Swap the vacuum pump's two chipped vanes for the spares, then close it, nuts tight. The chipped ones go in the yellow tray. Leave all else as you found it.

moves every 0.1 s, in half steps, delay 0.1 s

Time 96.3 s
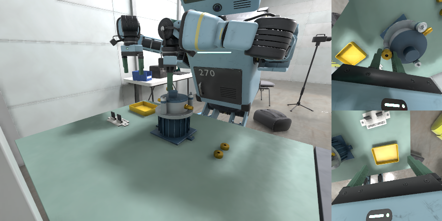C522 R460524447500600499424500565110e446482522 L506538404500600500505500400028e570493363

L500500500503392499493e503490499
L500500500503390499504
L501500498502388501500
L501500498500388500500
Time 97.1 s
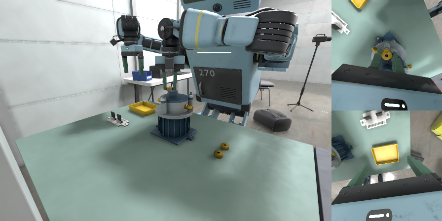C522 R460524447500600499424500565110e446482522 L505538404500600500599500511028e570490363

L501500498500388500500
L501500498501388498500e502486501
L503500499501388498500
L503500499501388498500
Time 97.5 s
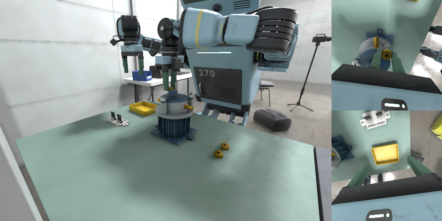C522 R460524447500600499424500565110e446482522 L505538404500600500550500587028e570488363

L503500499501388498500
L503500499503388499500e502486501
L503500499503388499500
L502500501501388498500
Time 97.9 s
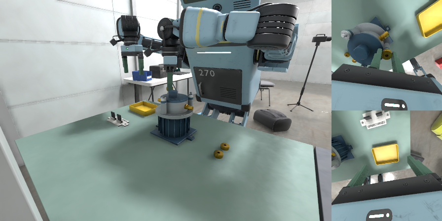C522 R460524447500600499424500565110e447482522 L505538404500600500479500598028e571485363

L502500501501388498500
L502500501502388501500e503488499
L502500501502388501500
L502500501502388501500
